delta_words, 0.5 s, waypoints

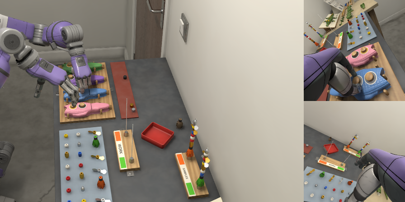R -245 786 929, 0 100 0, 100 0 -7, 96, tips 15 -12 123, 21 106 124, 4 106 125, -13 107 122. L -234 1031 1274, 0 100 -1, -45 1 89, 10, tips 15 -29 124, 15 -65 125, 6 -43 74, -10 -40 66. Base. Camera 1088, 4 65 76, 100 -6 0

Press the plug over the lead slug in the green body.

R right 0 L right 0 close 10t500494499i501506499m500500495r500499495 B500500500
